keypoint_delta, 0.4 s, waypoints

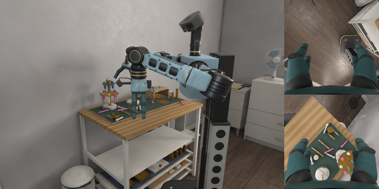R -139 305 1481, -26 91 -33, -97 -23 12, 112, tips 19 -66 131, 19 66 131, -19 66 131, -19 -66 131. L -13 289 773, 0 100 0, 1 0 100, 112, tips 19 66 131, 19 -66 131, -19 -66 131, -19 66 131. Base. Camera 606, 0 28 96, 100 0 0

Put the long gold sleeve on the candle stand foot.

R555488567562478506553534475t500502500i500498500m500498500r500502500 L500500500500501499500501499 B500500500
